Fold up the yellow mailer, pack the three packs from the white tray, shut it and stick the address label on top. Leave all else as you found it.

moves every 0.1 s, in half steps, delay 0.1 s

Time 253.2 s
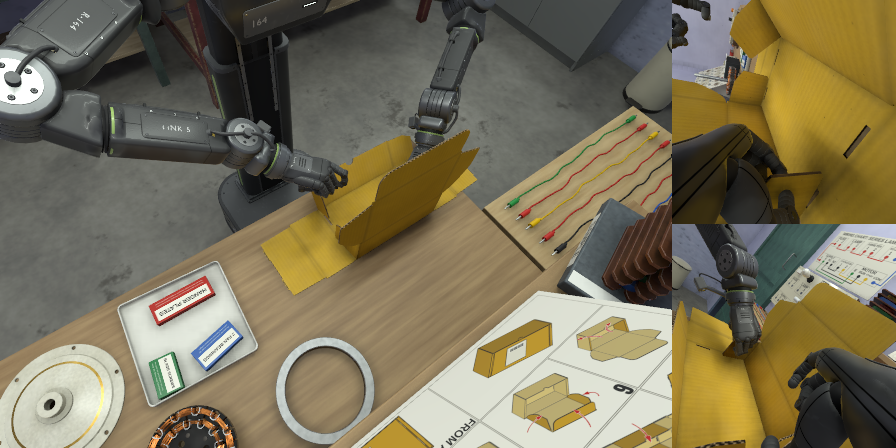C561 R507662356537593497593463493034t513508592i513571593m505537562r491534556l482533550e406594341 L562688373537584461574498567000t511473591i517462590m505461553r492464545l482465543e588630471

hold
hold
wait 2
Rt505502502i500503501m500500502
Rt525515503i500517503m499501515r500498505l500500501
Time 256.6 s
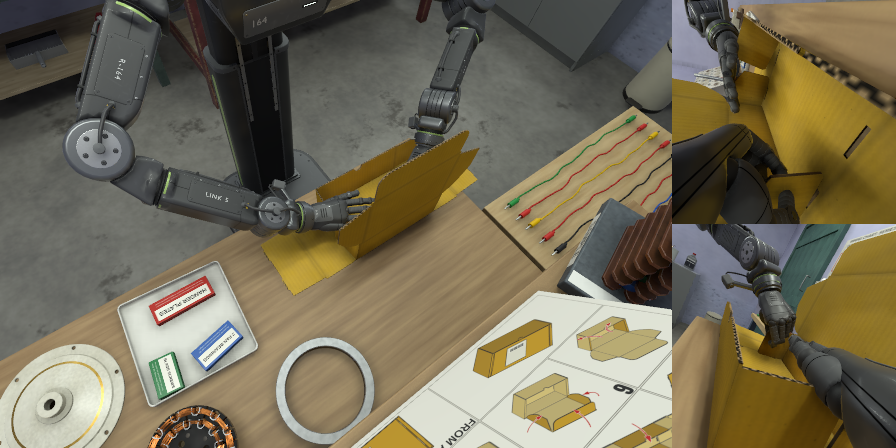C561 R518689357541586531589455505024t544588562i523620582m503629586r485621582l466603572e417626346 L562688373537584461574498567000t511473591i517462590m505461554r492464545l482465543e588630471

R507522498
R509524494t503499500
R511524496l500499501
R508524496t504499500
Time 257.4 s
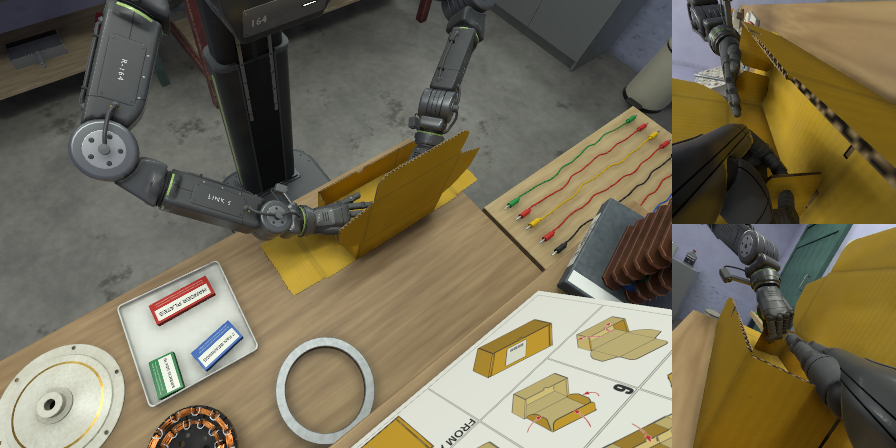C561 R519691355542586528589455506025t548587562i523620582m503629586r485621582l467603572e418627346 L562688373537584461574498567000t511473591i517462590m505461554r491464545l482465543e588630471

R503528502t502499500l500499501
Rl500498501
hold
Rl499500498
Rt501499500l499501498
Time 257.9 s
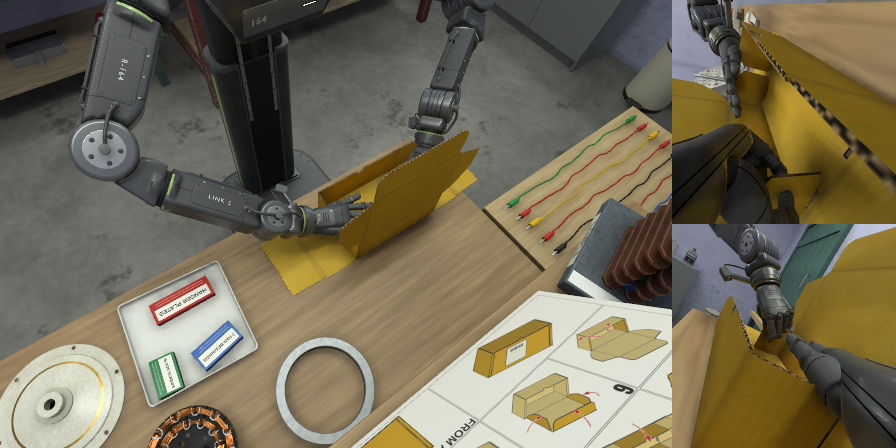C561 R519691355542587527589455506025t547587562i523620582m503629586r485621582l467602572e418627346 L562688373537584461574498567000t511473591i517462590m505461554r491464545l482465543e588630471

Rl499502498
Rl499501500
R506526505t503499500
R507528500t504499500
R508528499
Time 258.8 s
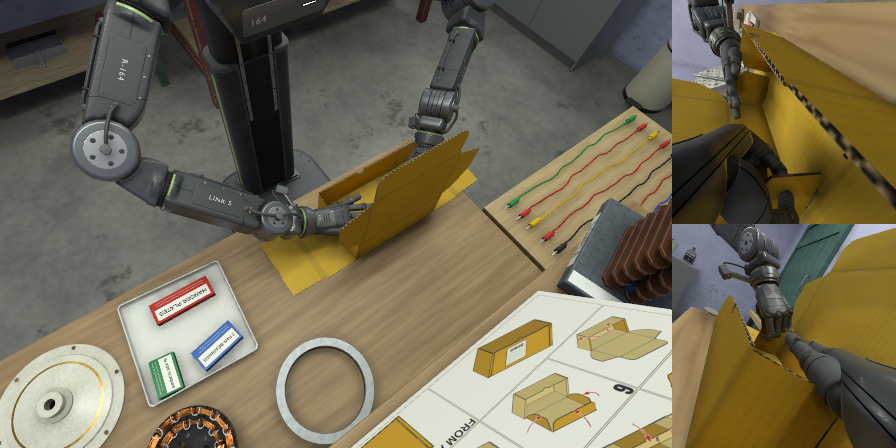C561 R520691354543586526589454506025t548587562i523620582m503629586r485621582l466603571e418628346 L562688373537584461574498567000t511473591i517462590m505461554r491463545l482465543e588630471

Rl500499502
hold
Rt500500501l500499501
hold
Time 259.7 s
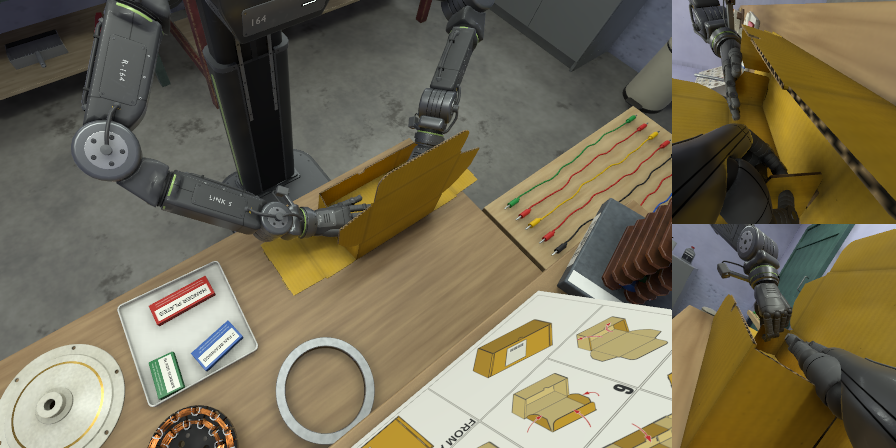C561 R520691353544586525588453506025t547587563i523620582m503629586r485621582l466603572e419628347 L562688373537584461574499567000t511473591i517462590m505461554r491464545l482465543e588630470

Lt500502500r500500501
L506516499t501502500i499498501r500500501
Rt501500499l499500500 L507512498t501502499i499497501
L507510498t502504499i498491502m500500502r500501503l500500501
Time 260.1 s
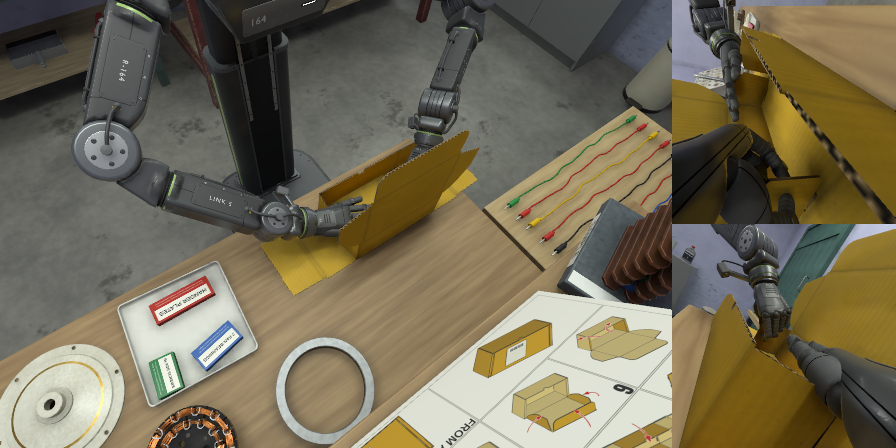C561 R520691353544586525588453506025t545587563i523620582m503629586r485621582l466603572e419628346 L562688373536585461575499567002t510476592i517461590m505461553r491464545l482465543e588630470

L505508496t503509500i498484501m500501505r500502507l501502503
R506530499t502500500l500500499 L505504496t503514498i498481500m500500504r501503508l501502505
L504502495t502518500i497480499m500501505r500502510l500501503
Rl500499500 L502498494t501515505i498483502m500501504r500500503l500500501
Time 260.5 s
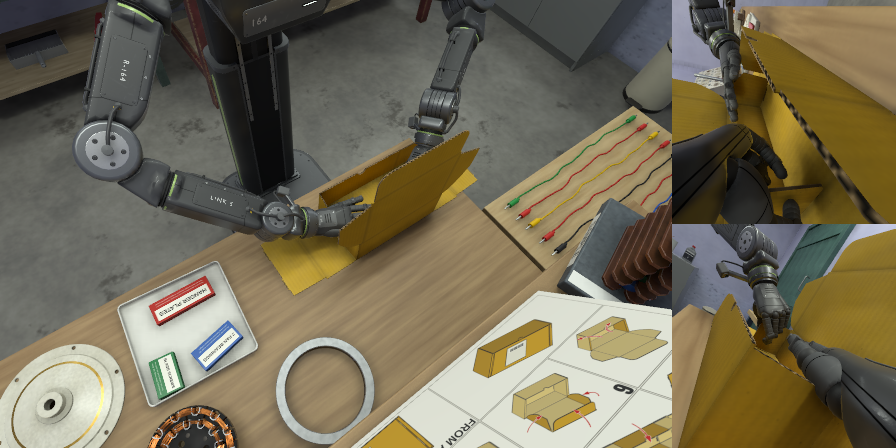C561 R521691353544587525588454507025t546588562i523620582m503629586r485621582l466603571e419628346 L562689373535585461574499567018t513484591i515446592m505462557r492466550l482467545e588630471

Rl499500500 L501498496t499507505r500500502l500500501
Rl499499501 L501498496t499500502m500501503r500500501
Rl499501499 L501498496t499495498i500498500
Rl499500500 L501496496t500496497l500500501
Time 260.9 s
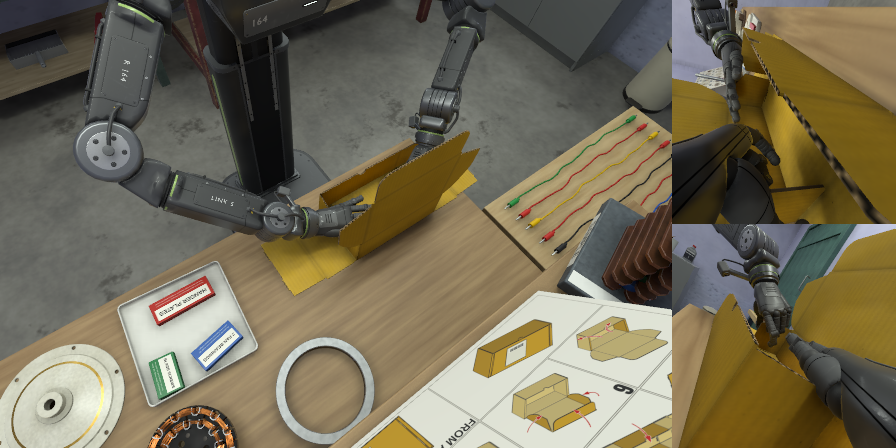C561 R521691353543587525588454507025t547588562i523620582m503629586r485621582l467604570e419628346 L562688373535585461574500567038t513497595i513430594m505463561r492467555l482467547e588629471

Rt500500501 Ll500500501
Rl499499501 Ll500500501
Rt501499501l500499502 L501500496l500500501
Rt499500500 Ll501500501
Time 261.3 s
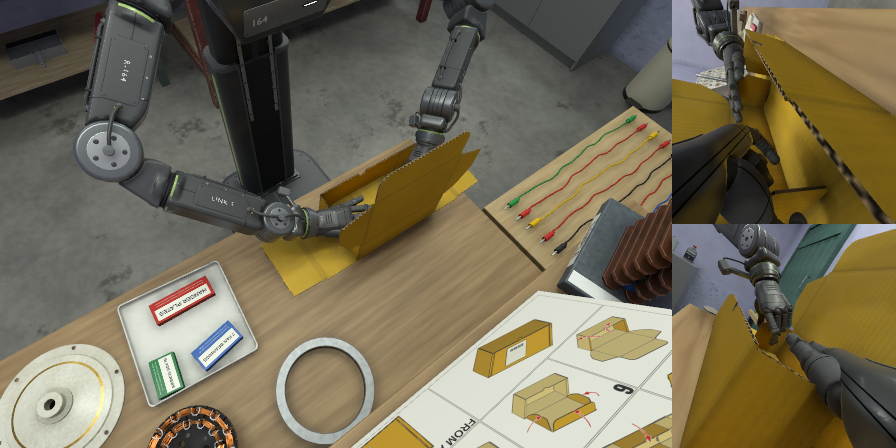C561 R521691353543587525588454507025t547587562i523620582m503629586r485621582l466604569e419628346 L562687373535585461574500567034t513493592i513429593m505463562r492467556l482467548e588629471

Rt501500500 L501500496
Rl500497504 Ll501500501
L502500497l500500501
L502492497
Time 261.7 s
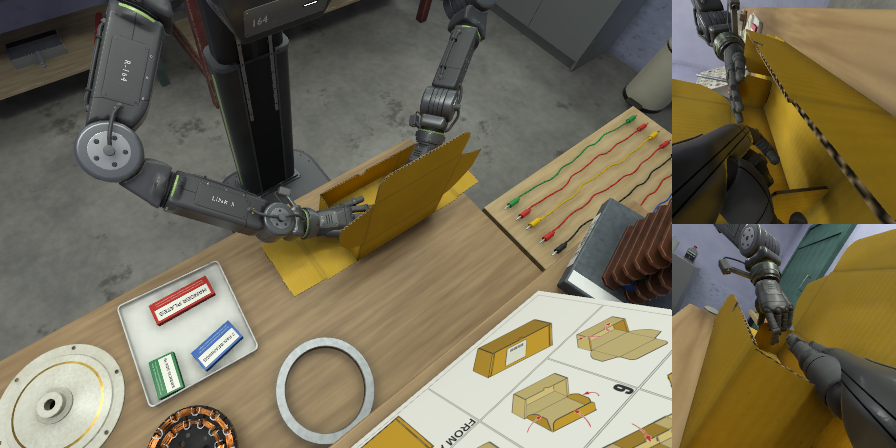C561 R521691353543587525589454507025t546587563i523620582m503629586r485621582l467604570e419628346 L562687373535585461574500567034t513493592i513429593m505463562r492467556l482467549e588629471

Rl499497503 L502464497
Rl499497503 L501436498500498503500
L499424504500492507500
L500428517500482517500
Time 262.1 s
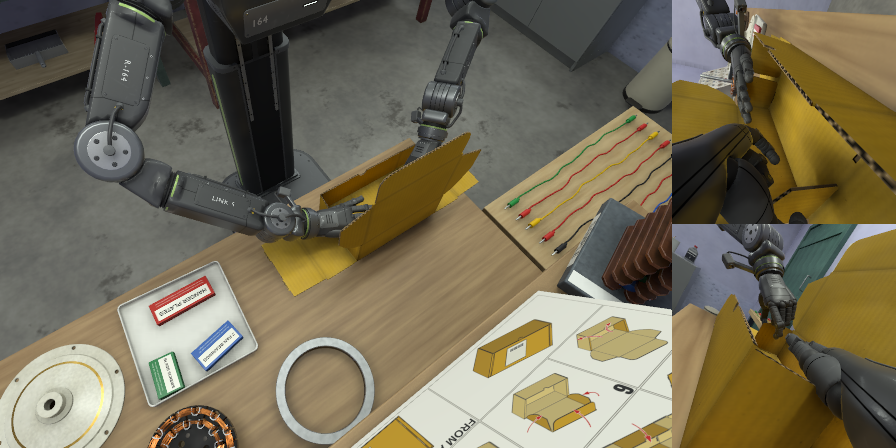C561 R521691353543587525589454508025t547587563i523620582m503629586r485621582l467602574e419628346 L562682373535585461574500567034t513493592i513429593m505463562r492467556l482467550e589627472

L496450539499466532500
Rt499500500l499499501 L495470561498452543500
Rl499499500 L492486574496442552500
Rl499500500 L493492580495438556500
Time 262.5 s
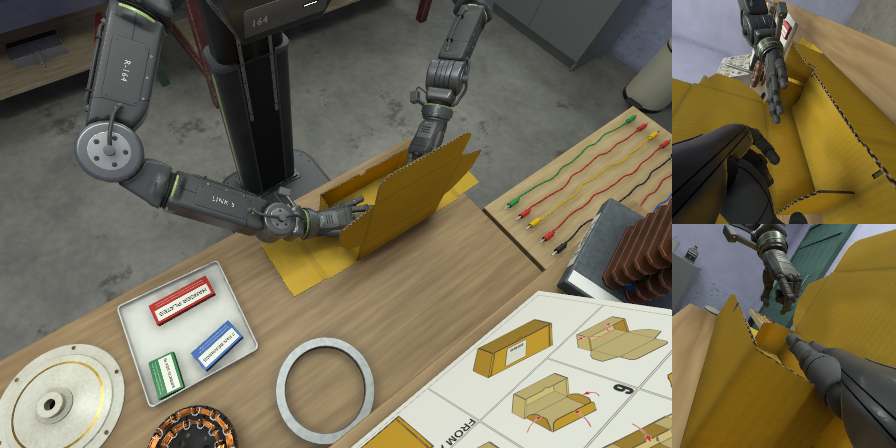C561 R521691353543587525589454508025t547587563i523620582m503629586r485621582l467601574e419628346 L562673379528590466562510578034t513493592i513429593m505463562r492467556l482467550e590624479

Rl500501499 L492494581496436559500
Rl500501499 L492500578494436558500
Rt500501500l500501499 L492516571493442552500
L495536554491450543500
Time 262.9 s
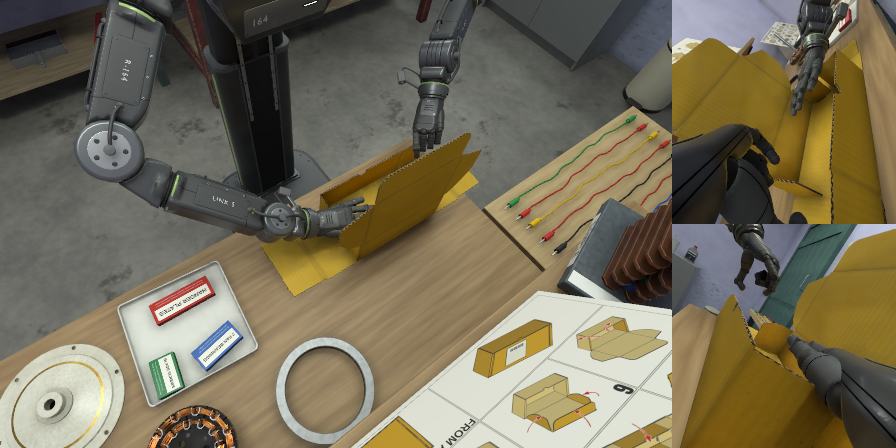C561 R521691353543587525589454507025t545588562i523620582m503629586r485621582l467603572e419628346 L560671393510595470526526593034t513493592i513429593m505463562r492467556l482467550e587623496

Rt502500500 L507560518489466529500
L518572483489484514500
L522560454491506506500
Rt502499500 L521536438494524501500
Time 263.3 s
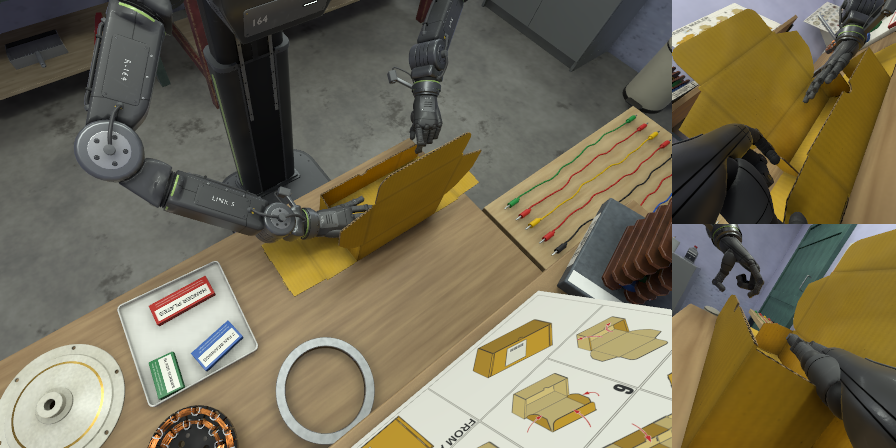C561 R521691353543587525589454507025t546588562i523620582m503629586r485621582l467604571e419628346 L560678398498594466499534594034t513493592i513429593m505463562r492467556l482467550e582627504

L511516428497534500500
Rt501499500l499499501 L499506424498540499500
L483502425499540502500
L469500427500540500500
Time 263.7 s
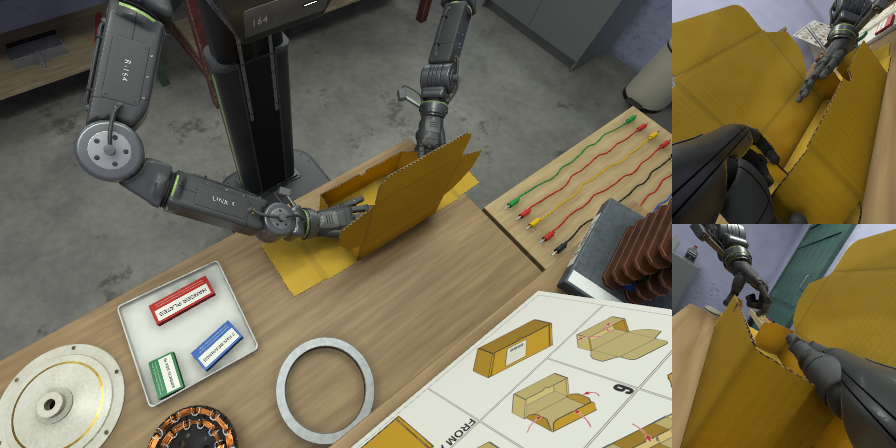C561 R521691353543587525589454507025t547587562i523620582m503629586r485621582l467604571e419628346 L561683388492593464513537592034t513493592i513429593m505463562r492467556l482467550e586627492

Rt502499501l499499501 L457498438500538500500t500499500
Rt503499501 L444498448500538500500
L436498462500534500500
Rt501500500 L433500476500532500500
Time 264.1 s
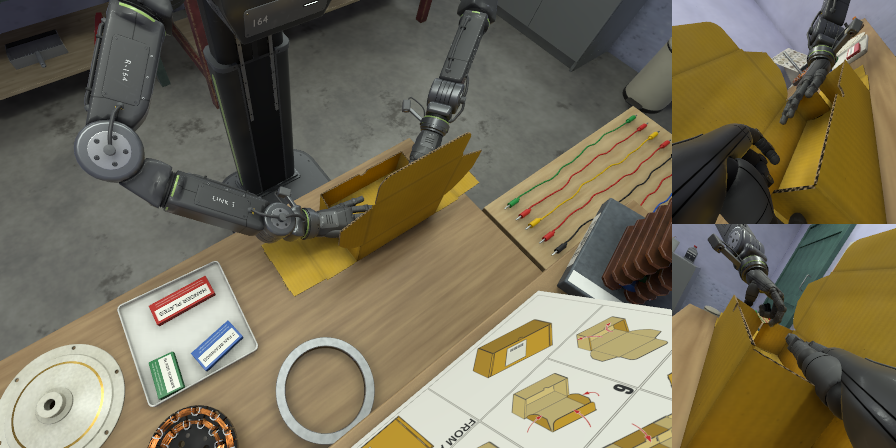C561 R521691353543587525589454507026t548587563i523620582m503629586r485621582l466603571e419627346 L554683378484592466533538586034t512493593i513429593m505463562r492467556l482467550e593619475

Rl500499501 L434500491501530498500t501499500
L442500501501526498500
Rt501500500 L448500509503520500500
Rt501500500 L457500511502516501500
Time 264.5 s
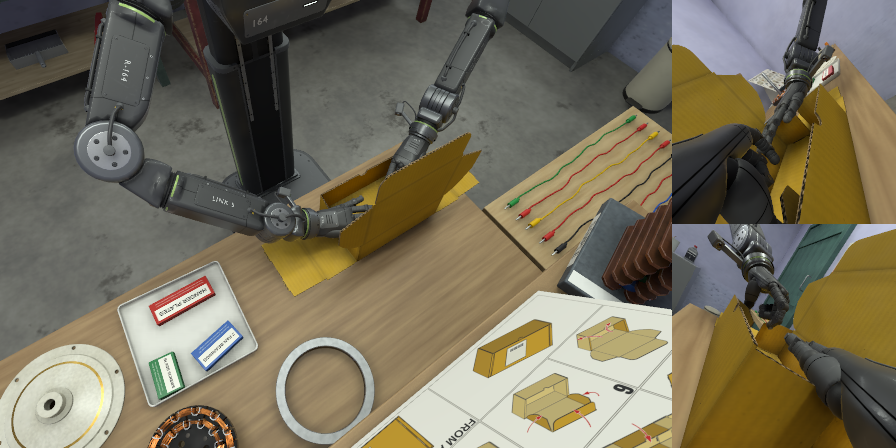C561 R521691353543587525589454507026t548587563i523620582m503629586r485621582l466603571e419628346 L544682376479592468548538579033t512492592i513429593m505463562r492467556l482467550e594612463

L467500511
L478500509
Lt502500500
Rt499501500 Lt503500500
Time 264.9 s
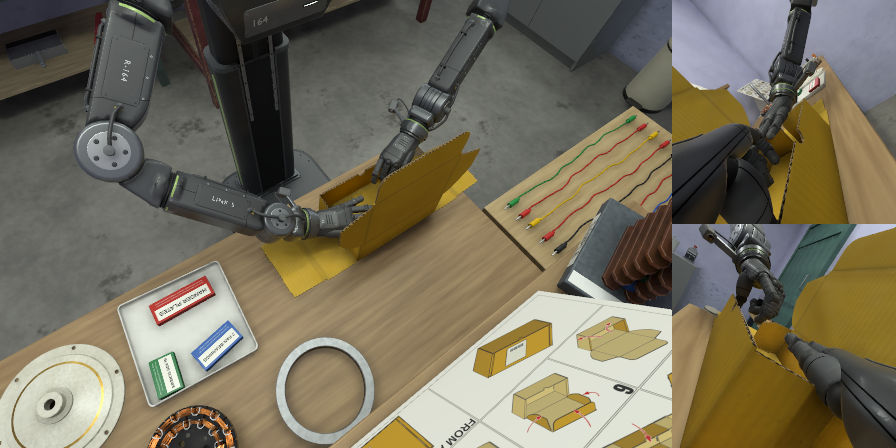C561 R521691353543587525589454507025t548587562i523620582m503629586r485621582l467603572e419628346 L538682379476592470553538576033t511492592i513429593m505463562r492467556l482467550e594610460

R500528503t498501500
Lt505501500
Rt497501500
L500502497
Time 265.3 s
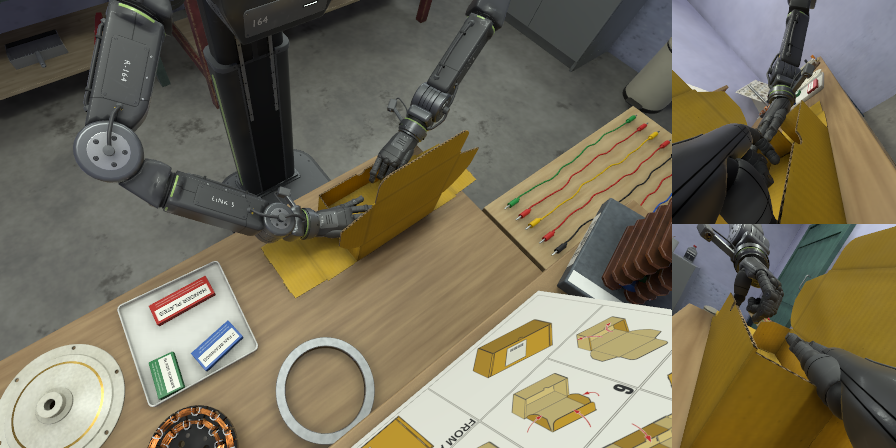C561 R521691353543587525589454507025t547587562i523620582m503629586r485621582l467603572e419628346 L537682379476592470553538575033t511492592i513429593m505463562r492467556l482467550e594610460

Rt500499500 Lt505501500
Rt501499500 L505502496500496500500
Rt502499500 L524502488500492500500
Rt501500500 L547504480500484500500
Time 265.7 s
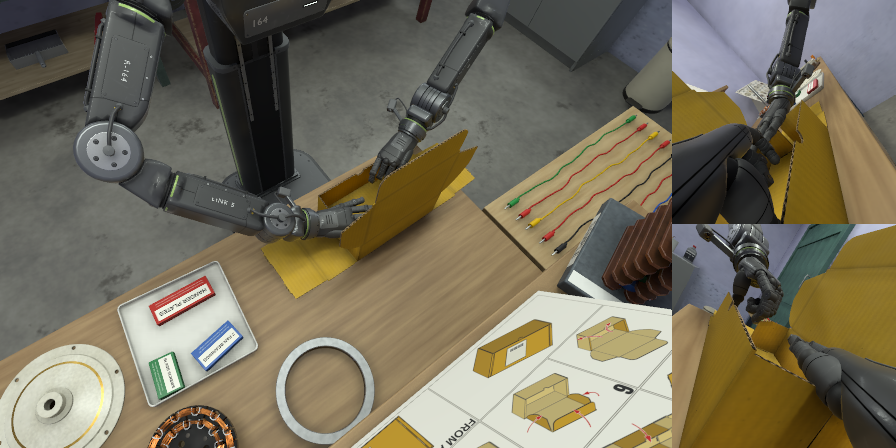C561 R521691353543587525589454507025t545588562i523620582m503629586r485621582l467603572e419628346 L537682379476592470553538576034t514492592i513429593m505463562r492467556l482467550e594611461

Rt501500500 L570504480500476500500
L578506486501470498500
L560504493501476498500
Rt501499501 L537504497t498500500
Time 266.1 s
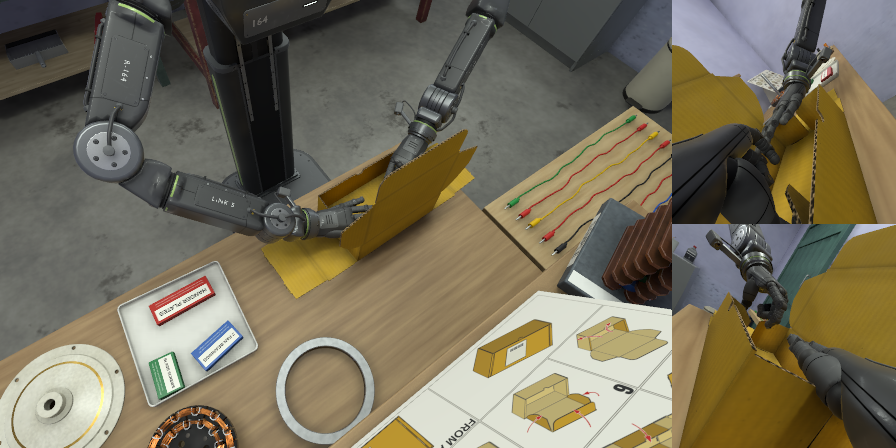C561 R521691353543587525589454507024t545588562i523620582m503629586r485621582l467603572e419627346 L546683376479592468545538581034t516493592i513429593m505463562r492467556l482467550e594612464

L517502498t497500500
hold
Lt498500500
hold
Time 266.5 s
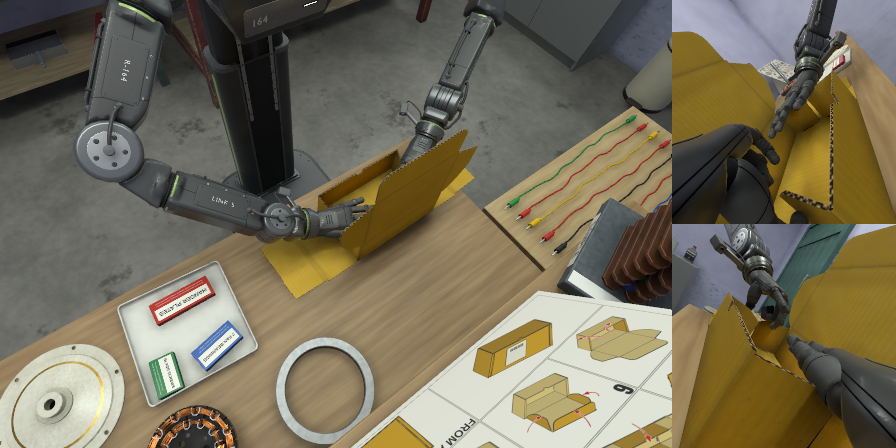C561 R521691353543587525589454507025t545587563i523620582m503629586r485621582l467603572e419628346 L550683376482593467540538584034t514493592i513429593m505463562r492467556l482467550e594615468

hold
L501502496
Rt502500499 L500502493
hold
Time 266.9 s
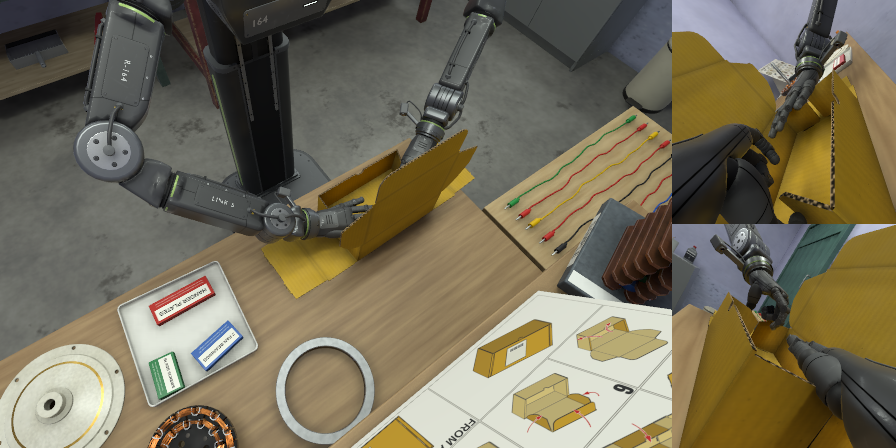C561 R521691353543587525589454507025t545587563i523620582m503629586r485621582l467603572e419627346 L550683376482593467540538584034t513493592i513429593m505463562r492467556l482467550e594615468

hold
Rt502499500
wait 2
Rl499500501 L523502509502488501500
Rt501500500 L547498520502478501500
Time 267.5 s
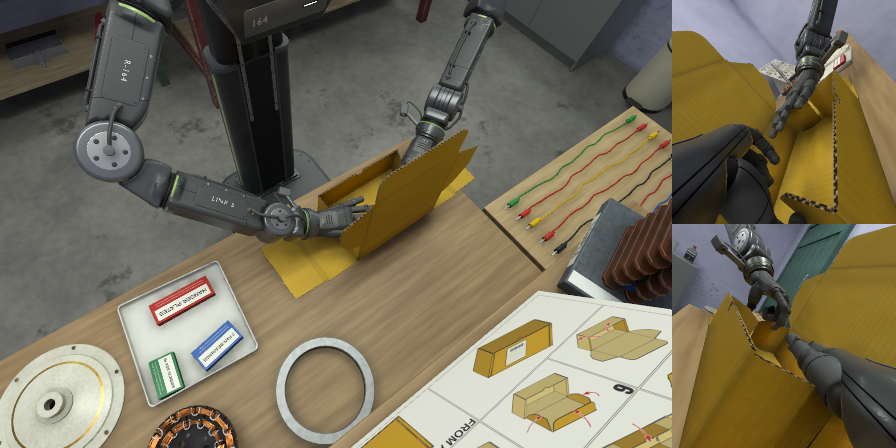C561 R521691353543587525589454507025t547587562i523620582m503629586r485621582l467603572e419627346 L550683376482593467540538584034t513493592i513429593m505463562r492467556l482467550e594615468

L555468526
L549436524e514446545
Rt499500500l499498502 L537436520498502499500
Rt500499500 L533456519496510499500
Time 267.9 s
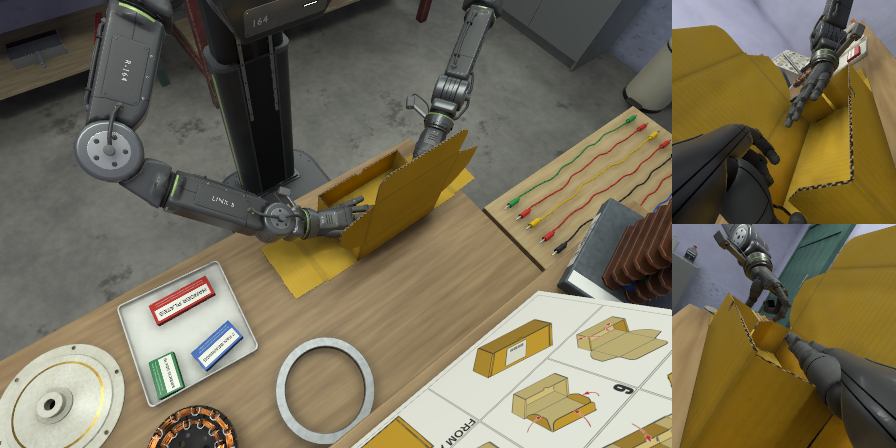C561 R521691353543587525589454507025t548587562i523620582m503629586r485621582l466604571e419628346 L558678379485593466532537587034t513493592i513429593m505463562r492467556l482467550e594615477

Rt500500501 L541478523494514498500
Rt500500501l499500500 L551486525494516495500
Rt502499501l500500499 L556488532495518494500e502412477
Rt499500500l500500499 L568494543490528493500e500452507
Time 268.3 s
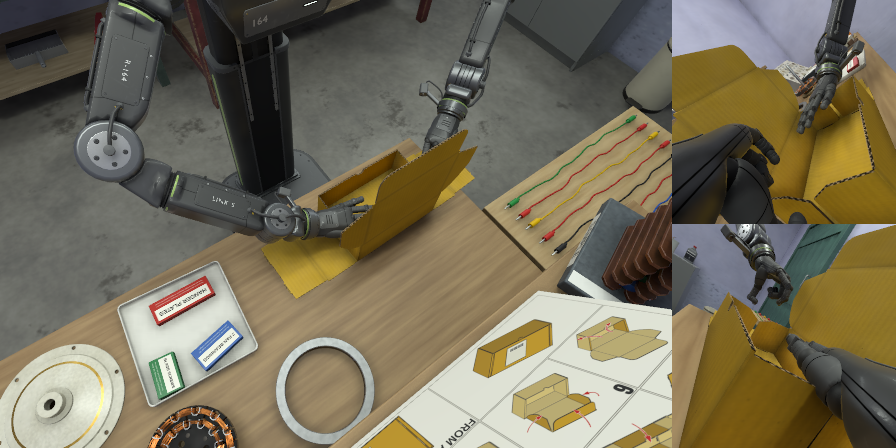C561 R521691353543587525589454507025t547587563i523620582m503629586r485621582l466603572e419627346 L563672383483591463538541583034t513493592i513429593m505463562r492467556l482467550e597595471

Rt501500500l500500499 L579504554488540493500e501488523
Rt500500499l500499501 L588520566489552492500e501510523
Rl500500501e509524512 L590542574492560491500e501532506
Rl500499502 L584566575497564490500e499558484
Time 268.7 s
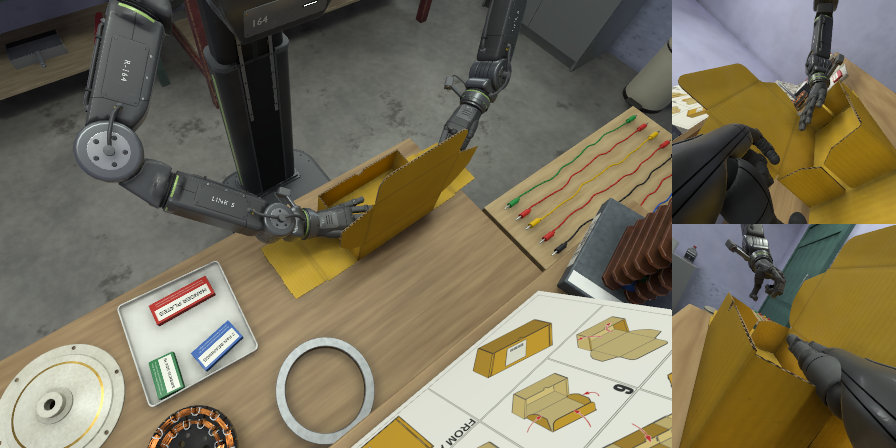C561 R521691353543587525589454507025t546587563i523620582m503629586r485621582l466603571e419627346 L575671390480589459554545571034t513493592i513429593m505463562r492467556l482467550e597590474

Rt499500500 L572588568502564491500e497576458
Rt501500500l499499501 L554590555505556494500e492582454
L531564533
Rt501500500 L512536517504518498500
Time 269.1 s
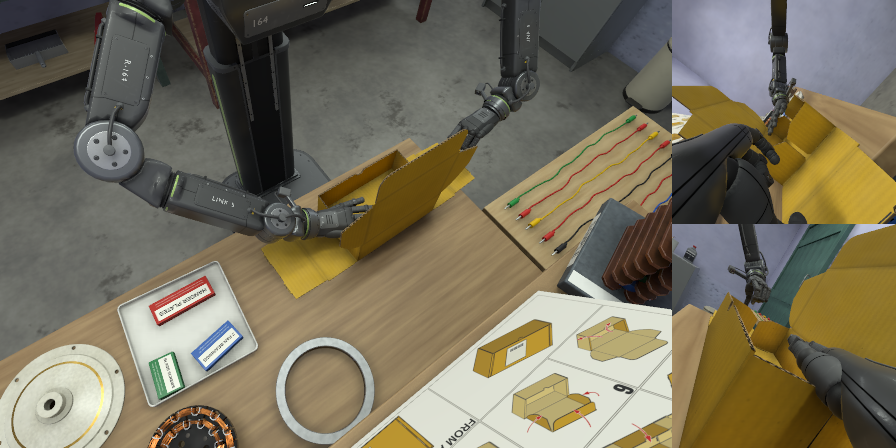C561 R521691353543587525589454507025t545588562i523620582m503629586r485621582l467603572e419627346 L586682401471589465576544547034t513493592i513429593m505463562r492467556l482467550e597600470

hold
Rt501499500
hold
Rt501499500 L501504496
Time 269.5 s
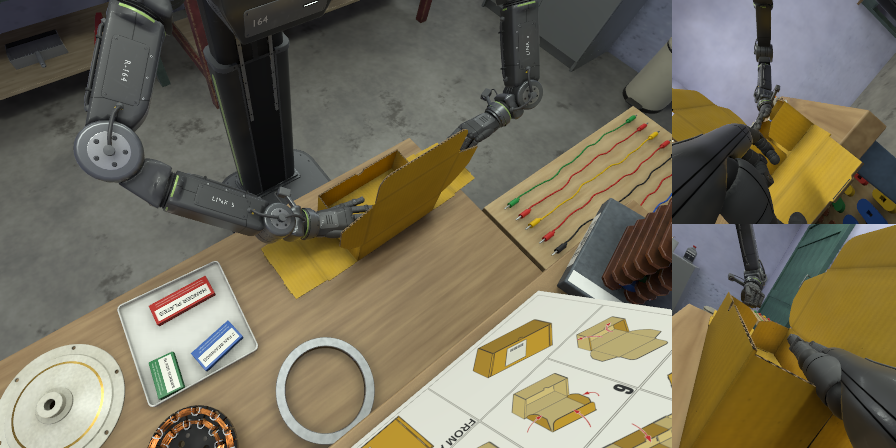C561 R521691353543587525589454507024t545588562i523620582m503629586r485621582l466603571e419628346 L588687404469590469580542542034t513493592i513429593m505463562r492467556l482467550e596604468

L496528499500498500500
L489554502500494500500e492544504
L486558499e490550507
L484544495e492538504
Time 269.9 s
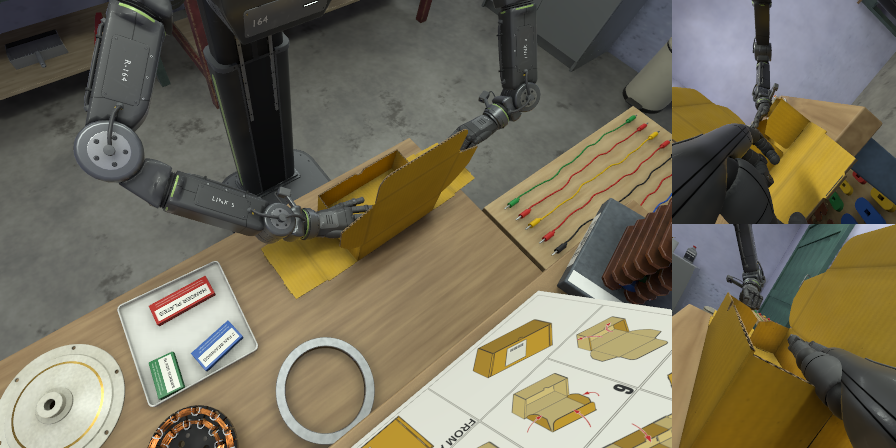C561 R521691353543587526589454507025t545587562i523620582m503629586r485621582l467603571e419627346 L587690404469590468580543543034t513493592i513429593m505463562r492467556l482467550e596607467

Rt500500501l499499501 L482522487e495520504
L477506481
Rt498501500 L476490479
Rt497501500 L479478482
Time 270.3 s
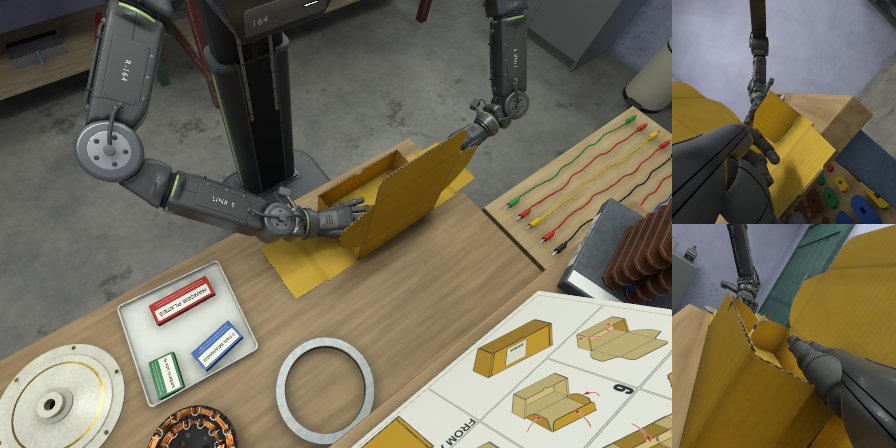C561 R521691353543587525589454507025t545588563i523620582m503629586r485621582l466603571e419627346 L584695403470590468579543544034t513493592i513429593m505463562r492467556l482467550e595612468

L480470480
Rt498501500 L478466479
Rl500499501 L475464477502498501500
L473462475
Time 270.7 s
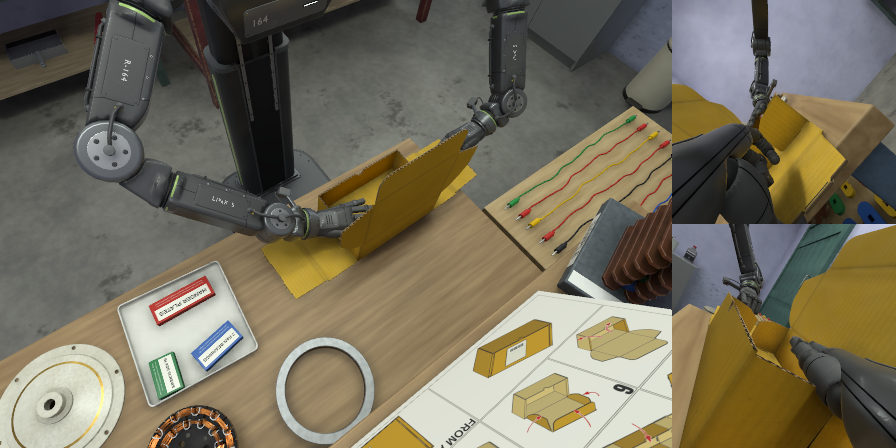C561 R521691353543587525589454507023t541589563i523620582m503629586r485621582l466603571e419628346 L581691400470590468579542544034t513493592i513429593m505463562r492467556l482467550e595609469

Rt501499500 L469458472500496503500t500499500
L462454467499494502500t500498500
Rt502499500 L462450464500494500500t500497500
Rt504499500 L463448465501494498500
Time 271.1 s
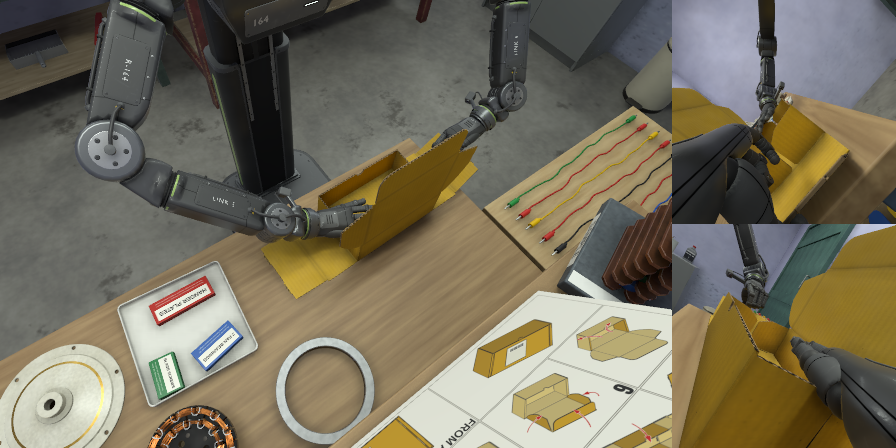C561 R521691353543587525589454507023t541589562i523620582m503629586r485621582l467603572e419628346 L577684397471590467578542546035t513494593i513429593m505463562r492467556l482467550e596604471

Rt503499500 L463446465504494495500e503472512
L460444463506492495500e503466510
L452442457509490492500t499498499e504456495
L444440448508488489500
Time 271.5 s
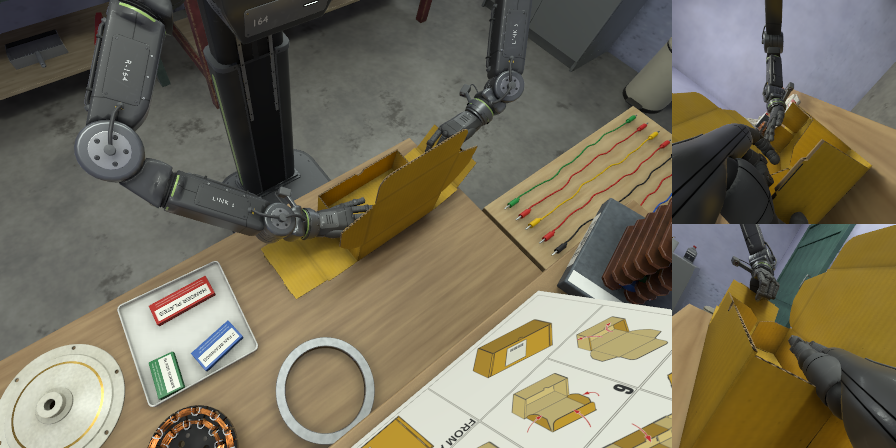C561 R521691353543587525589454507024t543588562i523620582m503629586r485621582l467603572e419628346 L571676392474591468577540550034t513493593i513429593m505463562r492467556l482467550e597599472

L434444441508490489500
Rt500500499 L423452436507494490500
Rt499500500 L417468434510496490500
L417486434511498488500
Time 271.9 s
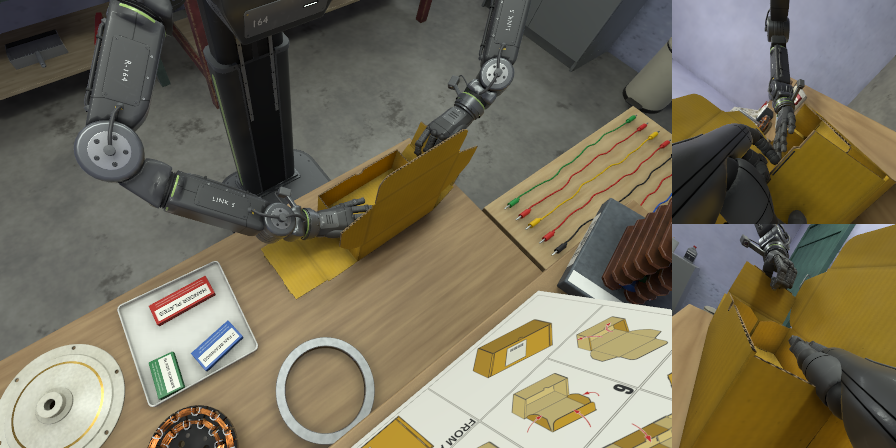C561 R521691353543587525589454507024t543588562i523620582m503629586r485621582l467603572e419628346 L561667384481594471577532556033t513492592i513429593m505463562r492467556l482467550e597591467

Rt501500500 L433506446510498487500
Rt502499500 L453524463508498489500
Rt501500500 L482536484r500500499
L504546501
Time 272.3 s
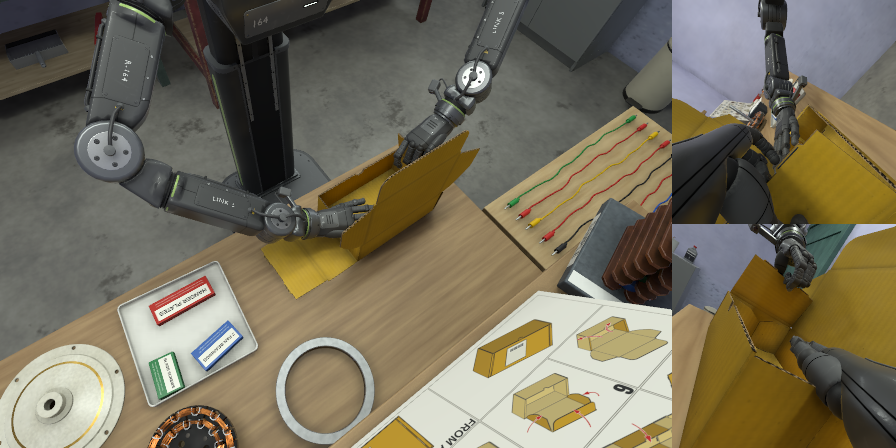C561 R521691353543587525589454507024t542589562i523620582m503629586r485621582l467603572e419627346 L550665376489596476578524558037t513495592i513429593m505463563r492466557l482467550e594584453

Rt502499500 L509546504t500495500
Rt501500500 L503546500t501494500m500502500r500502498
Rt501499500 L495546494m500502500r501504499
Rt501500500 L488546489t501492500m500503500
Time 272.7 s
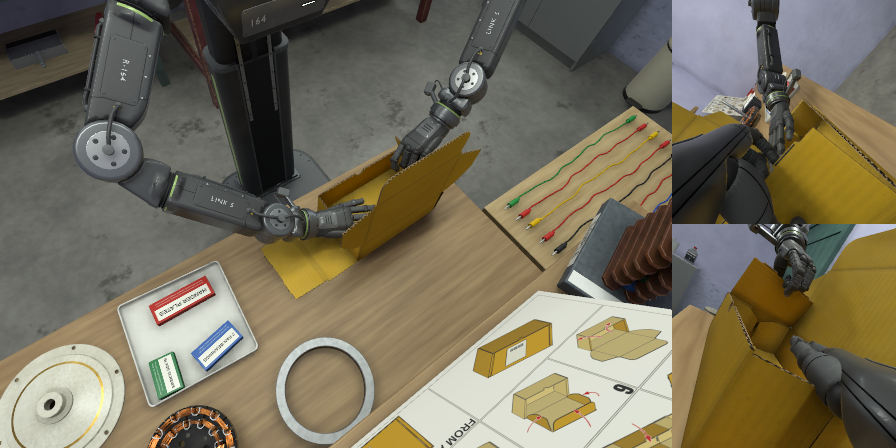C561 R521691353542587526589455507024t542588562i523620582m503629586r485621582l467603572e420627346 L550667376494597478579519559039t512496592i513429593m505461561r491463556l482467550e593582450

L484550485r501505498
L480552483t502490500m500504500r501506498
R505506494502500501500 L506506492502500501500t502488500m500504500r501505497
Lt503486500m500505500r501506495
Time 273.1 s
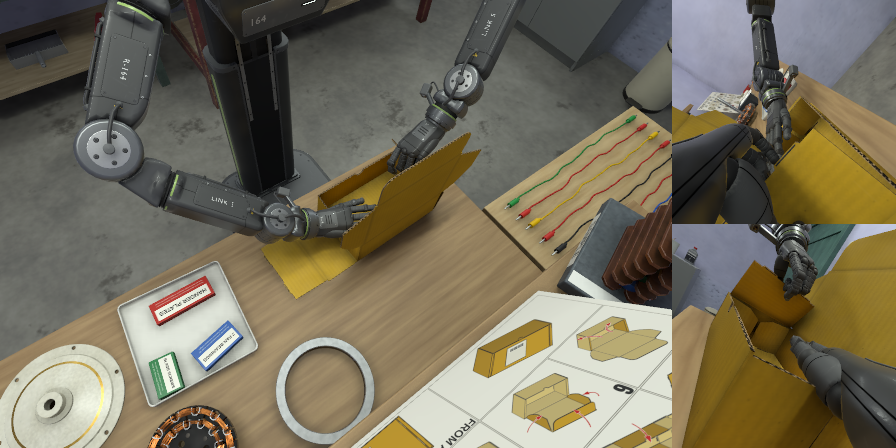C561 R521691353542587526589455507024t542589562i523620582m503629586r485621582l467603572e420627346 L549668375497598479579515559041t512499592i513429593m505461563r491464558l482467550e591581446

Lt503485499
Lm500504501
Rt500500501 Lt501486498
Rt501499501 Lr500503499
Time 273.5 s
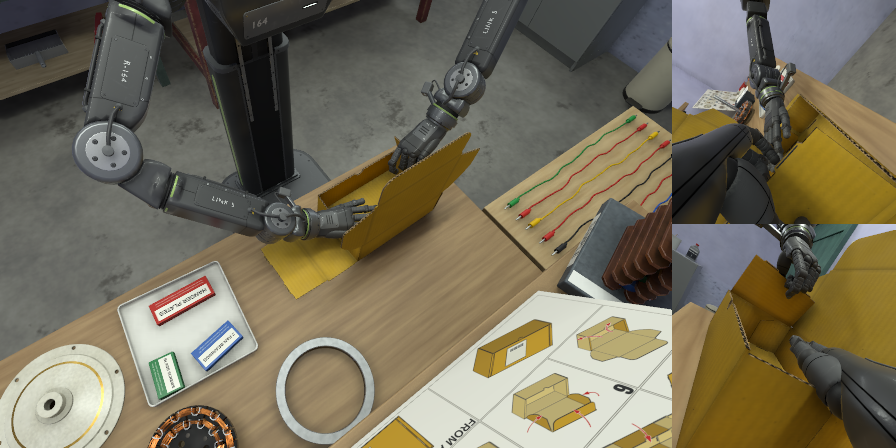C561 R521691352542588525589455508024t543588562i523620582m503629586r485621582l466603572e420627345 L550667375499598481579512559037t514497593i513429593m505465561r492467554l482467550e590577446

Lt500486497
Lm500501503
Rt500501500 L502508497m500500504r499502501
L504502501496500509500
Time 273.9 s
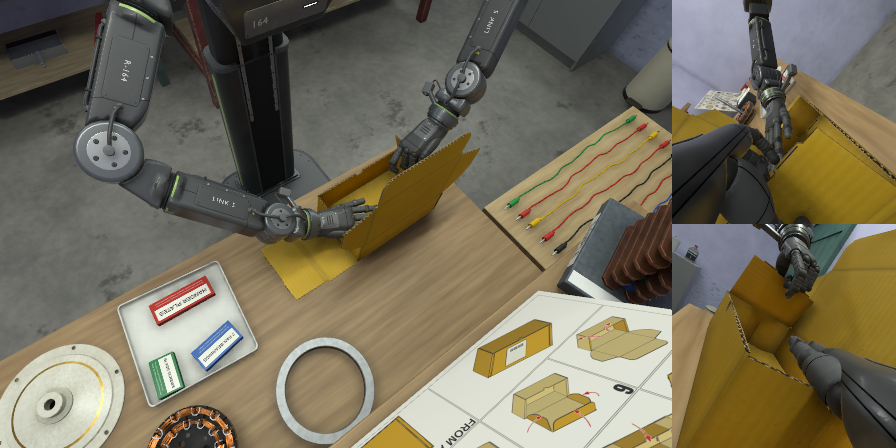C561 R521691352542587525589455508025t543588563i523620582m503629586r485621582l466602572e420627345 L550667375498598480579513559037t515496593i513429593m505465560r492468553l482467550e591578446

L505492504485502524500r499502500
Rt502499500 L502482507472504541500t499487496r500502500
Rt503498500 L501480508467504548500t499488496m500500503r500501500
Rt504498500 L501482506467504545500m500499502
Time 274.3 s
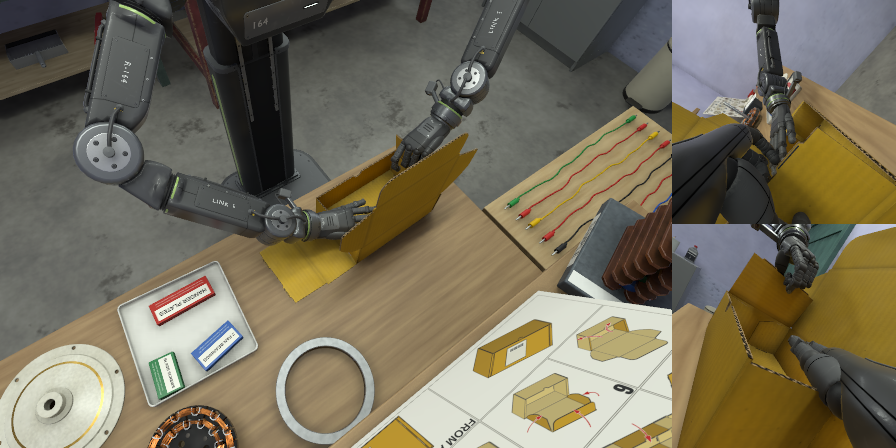C561 R521691352542587526589455507024t544588563i523620582m503629586r485621582l467602572e420627345 L550665375490596475579523557034t515493593i513429593m505465562r491468555l482467550e594583453

Rt502499499 L494494498472502534500t499490496m500499502r500501500
Rt502500499 L483508490479502525500t499492496r500501500
Rt499501499 L482524487488500513500r500499500
L486534489495500506500t500499499r500498499
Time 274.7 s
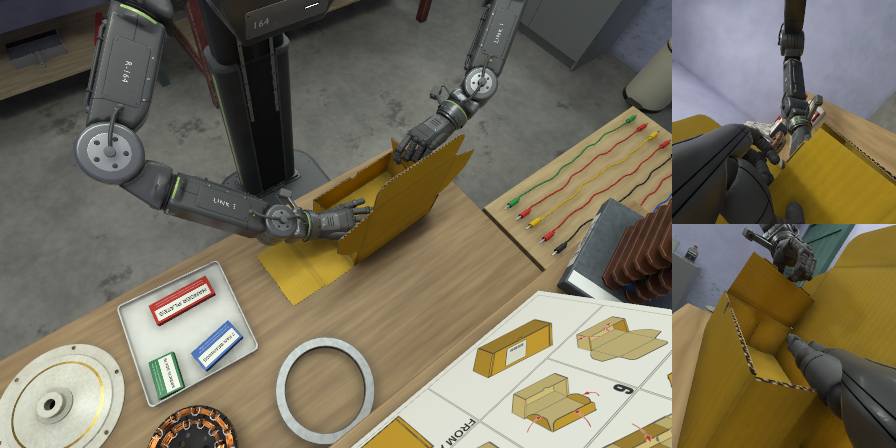C561 R521691352542587526589455507026t547587562i523620582m503629586r485621582l467602573e420626345 L549662374471588462573546550027t514485590i513429593m505463566r492469555l482467550e596598463

Rt497501500 L492528494499498502500t501502501m501501499
Rt496501500 Lt501504502m500500497r500499500
Rt497501500 L497508500t501505502r500499501
Lt501506502
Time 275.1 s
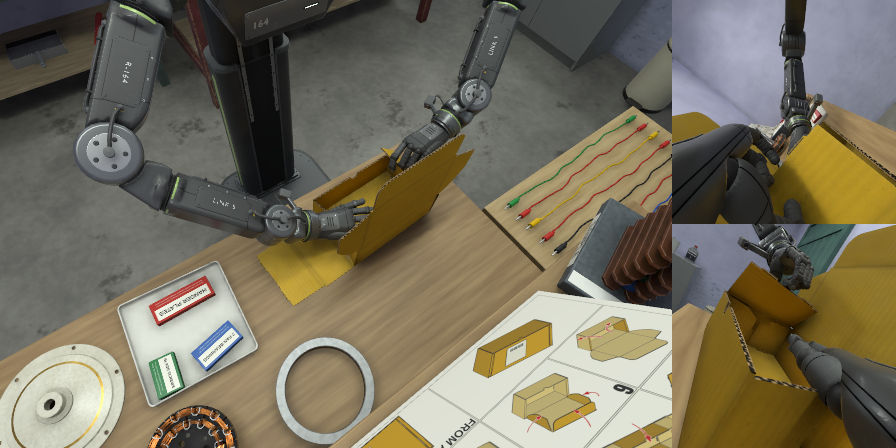C561 R521691352542587526589455507024t544588562i523620582m503629586r485621582l467602572e420626345 L547666373469586460572549550026t514485589i513429593m506464564r492467555l482467550e596603462

Rl500500501 Lt500506502
Rt498500500 Lt500506502
Lt500506501
Rt498500501l499501499 Lt500505501
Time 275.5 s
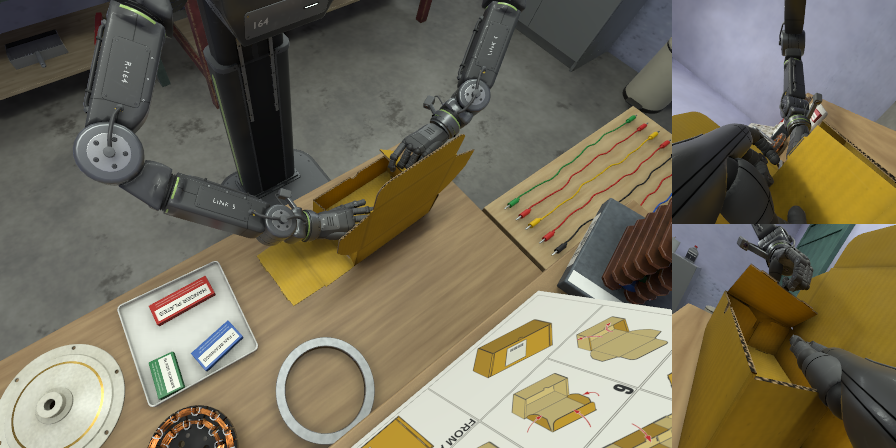C561 R521691352541587526589455507024t542589562i523620582m503629586r485621582l467602573e420626345 L547667373469586460571549550031t514490591i513429593m505463562r492467556l482467550e596603462

Rt501500501l499500499 L498506499502500497500t500504501
L495512496508496489500
Rt499500500l499501499 L495520496514494481500
Rt499500500 L497524498517494478500
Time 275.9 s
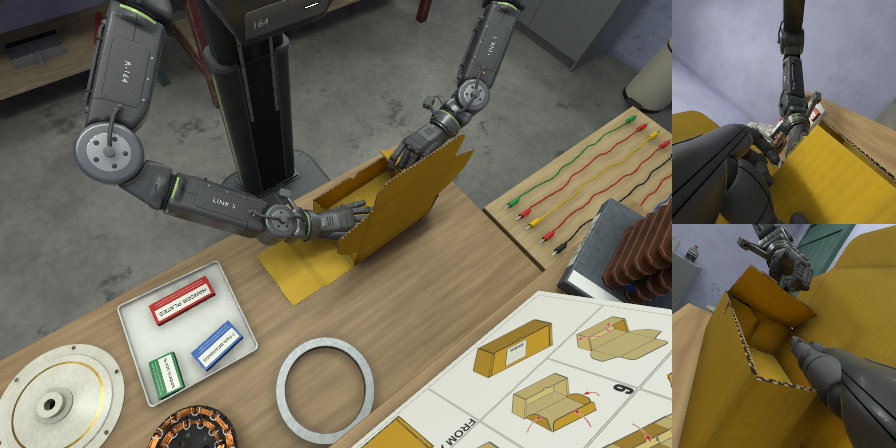C561 R521691352542587526589455507024t542589563i523620582m503629586r485621582l466602572e420626345 L547667373471587461572547551035t514493592i513429593m505463562r492467556l482467550e596602461

L498526499518496476500
Rl500499501 L498526499517496478500t501501501
Rl500499502 L495524496514496481500
L490524493512496484500
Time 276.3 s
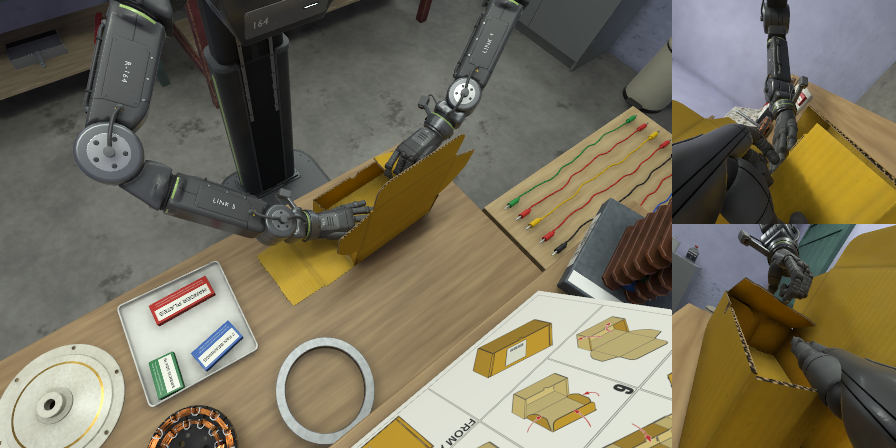C561 R521691352541587526589455508024t541589563i523620582m503629586r485621582l467603572e420626345 L546671373483594469576532557034t514493592i513429593m505463562r492467556l482467550e595595454

Rl499500500 L489520492508498489500
Rl499502497
L497504498501500498500
L502490501496502505500
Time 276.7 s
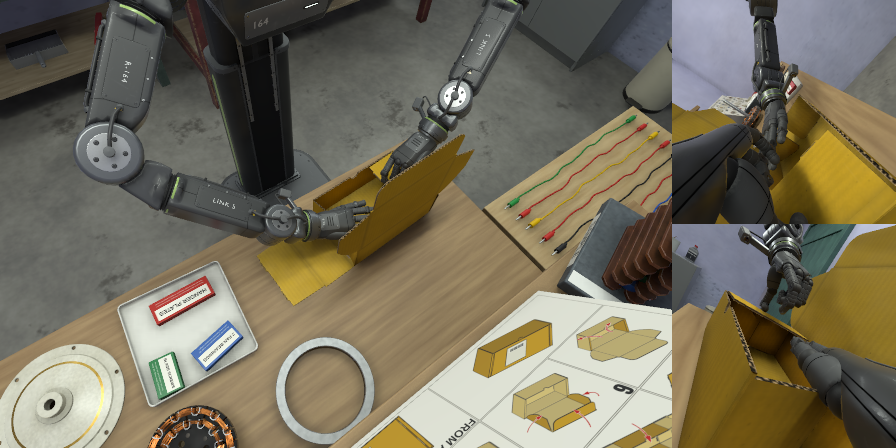C561 R521691352542587526589455508024t541589563i523620582m503629586r485621582l466602573e420626345 L546674372491596474577523560035t514494592i513429593m505463562r492467556l482467550e593590447

Rt500501500l499502497 L508474509490502513500
L520458517486504519500t501500501
Rl499502496 L539450534482504521500t501499501
Rt499500499 L565452556482504521500
